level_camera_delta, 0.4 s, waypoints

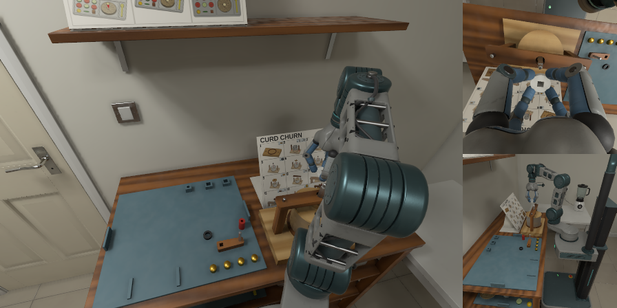R 280 418 454, 0 100 0, -90 0 44, 35, tips 0 -26 157, 28 0 157, 0 29 157, -26 0 157. Base. Head -13 38. Camera 709, 0 62 79, 100 0 0

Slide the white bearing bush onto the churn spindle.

R504502489500501500485t500505498i493500498m500492497r508500497 B500500500 E501500
